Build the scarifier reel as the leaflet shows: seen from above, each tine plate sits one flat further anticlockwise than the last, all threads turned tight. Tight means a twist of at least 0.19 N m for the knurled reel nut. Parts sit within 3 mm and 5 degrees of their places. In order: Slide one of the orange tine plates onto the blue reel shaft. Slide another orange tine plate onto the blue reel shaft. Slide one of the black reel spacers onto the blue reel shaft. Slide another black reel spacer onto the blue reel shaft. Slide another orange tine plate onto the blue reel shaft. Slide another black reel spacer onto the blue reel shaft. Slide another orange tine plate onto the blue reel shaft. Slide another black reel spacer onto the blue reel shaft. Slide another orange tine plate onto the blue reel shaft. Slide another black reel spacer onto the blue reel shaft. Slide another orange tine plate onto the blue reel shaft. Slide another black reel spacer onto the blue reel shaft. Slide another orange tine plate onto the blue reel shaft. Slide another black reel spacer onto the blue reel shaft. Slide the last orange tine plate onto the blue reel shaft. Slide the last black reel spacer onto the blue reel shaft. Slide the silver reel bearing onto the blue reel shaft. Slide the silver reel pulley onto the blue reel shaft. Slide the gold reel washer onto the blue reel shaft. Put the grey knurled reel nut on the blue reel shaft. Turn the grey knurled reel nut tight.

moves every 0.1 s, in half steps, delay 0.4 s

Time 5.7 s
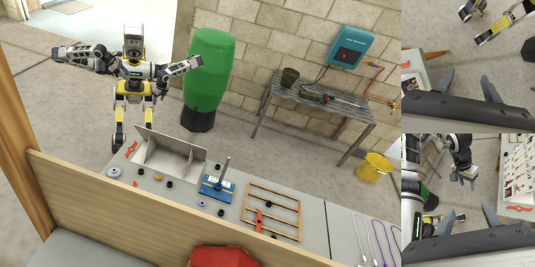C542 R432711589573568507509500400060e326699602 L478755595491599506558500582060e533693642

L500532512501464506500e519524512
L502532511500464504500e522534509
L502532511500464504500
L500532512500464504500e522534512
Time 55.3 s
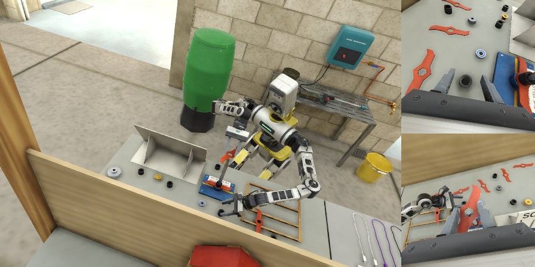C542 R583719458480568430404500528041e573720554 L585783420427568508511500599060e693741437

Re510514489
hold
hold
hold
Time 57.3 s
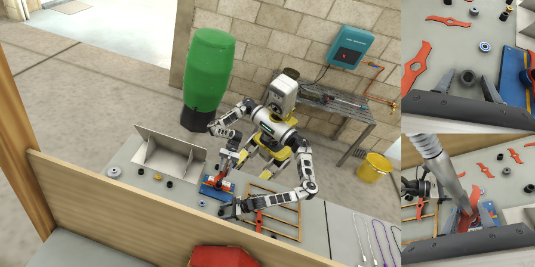C542 R583760458479568430404500528041e576762554 L585791420427568508511500599060e693745438

R500512500
hold
hold
R500500500500500500519 L500500500500500500460
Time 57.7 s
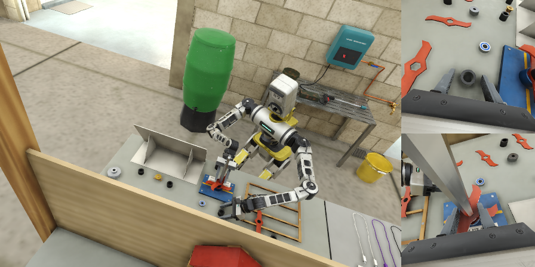C542 R583776458480568430404500528041e577770559 L585791420427568508511500599060e693745438

L500500500500500500460
L500500500500500500460
L500500500501500502490
L500500500501500502490
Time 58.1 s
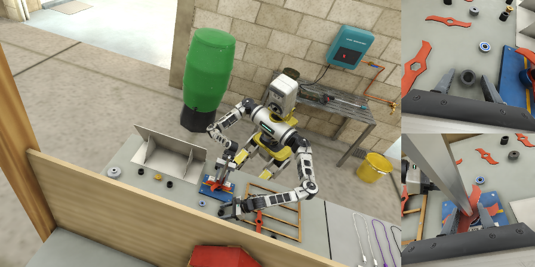C542 R583778458479568430404500528041e577771560 L585791420427568508511500599060e693745438

L500500500500500500490
hold
hold
hold
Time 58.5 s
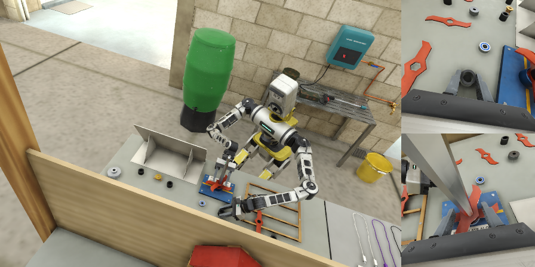C542 R583778458479568430404500528060e577771560 L585791420427568508511500599033e693745438

hold
R504494518 L500482500
R509488541 L501458502
R513484570500496500500 L500430507
R514482590500488500500 L499412517
R506490600500478500500 L498402527
R498502603502468499500 L499400532
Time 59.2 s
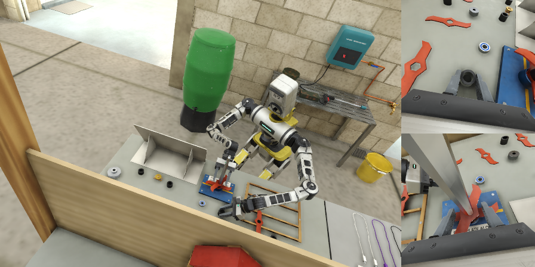C542 R584777459479568430404500528060e577771560 L585790420427568508511500599033e693744438

R495510598502464499500e479510613 L498400534
R494518589500466500500 L499402536
R496532561500476500500 L497402537
R497540533500486500500 L497402537
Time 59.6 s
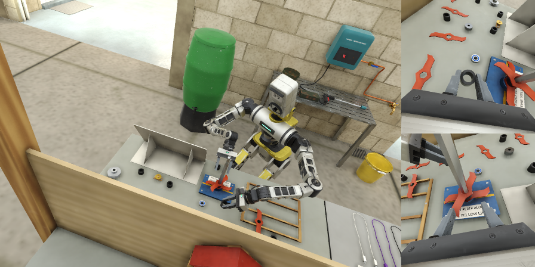C542 R586774477486568428402500519060e571774575 L585772423427568508511500599033e695737437

R497530511 L498402534
R498514504 L499402536
L497402537
L497404540e480448517
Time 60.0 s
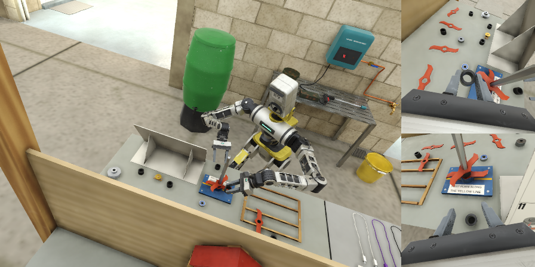C542 R585779496503568427400500496060e569776598 L585750431427568508511500599033e694727438

L499414550
L500430564
L499464574
L499498569
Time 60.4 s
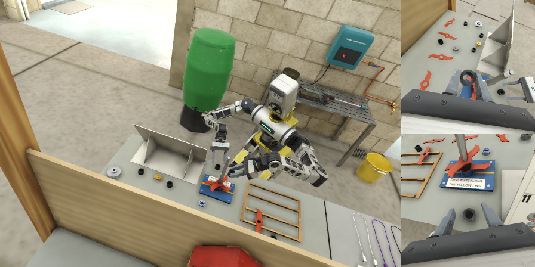C542 R585783498505568427400500493060e570777601 L584727439427568508511500599033e691717440

L495518545
L495524518
L496518505
hold
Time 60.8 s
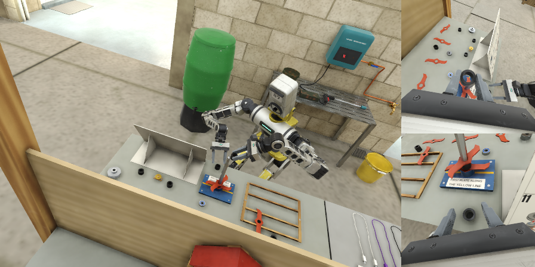C542 R585783498505568427400500493060e570777601 L584713453427568508511500599033e688708443

hold
hold
L494514499
L490532499
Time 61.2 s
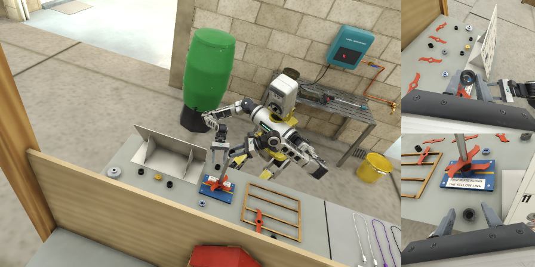C542 R585783498505568427400500493060e570777601 L583717459427568508511500599033e688709443

L491554501
L498568501
L502570499
L502566499e509520492
